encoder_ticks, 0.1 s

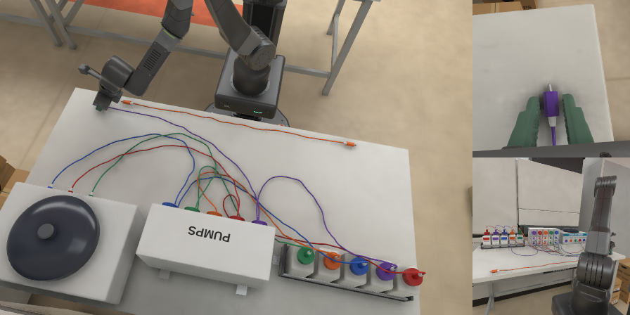R joints 45 39 96 -44 30 80, 368 -487 18, 0 -50 -87, -100 -1 0, 24. Torso joints 347. Base. Camera 967 61 972, -46 -4 -89, -20 98 6
2563,2493,3144,1544,2386,2961,24,347,0,0,2048

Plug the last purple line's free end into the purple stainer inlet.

2563,2493,3144,1544,2386,2961,0,347,0,0,2048
